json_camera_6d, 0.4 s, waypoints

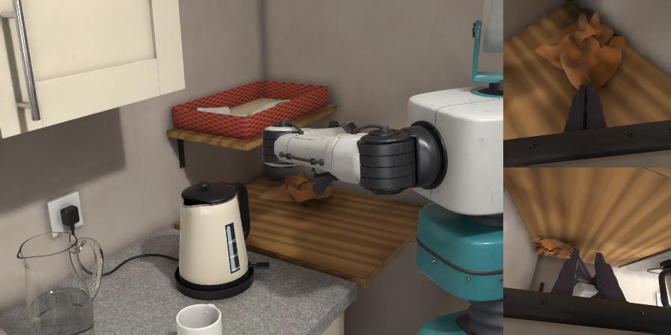R 351 38 1542, -68 49 55, -45 31 -84, 29. L 195 62 1673, -20 53 82, 93 -16 33, 2. Base. Camera 672, -4 -94 -33
{"right": {"position": [0.351, 0.038, 1.542], "rotation": [0.583, 0.813, -0.012, -0.449, 0.309, -0.838], "gripper": 0.029}, "left": {"position": [0.195, 0.062, 1.673], "rotation": [-0.308, -0.831, 0.463, 0.930, -0.159, 0.333], "gripper": 0.002}, "base": [0.000, 0.000, 0.000]}

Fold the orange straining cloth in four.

{"right": {"position": [0.351, 0.038, 1.542], "rotation": [0.583, 0.812, -0.012, -0.450, 0.310, -0.838], "gripper": 0.029}, "left": {"position": [0.214, 0.060, 1.616], "rotation": [-0.363, -0.783, 0.505, 0.907, -0.172, 0.385], "gripper": 0.004}, "base": [0.000, 0.000, 0.000]}
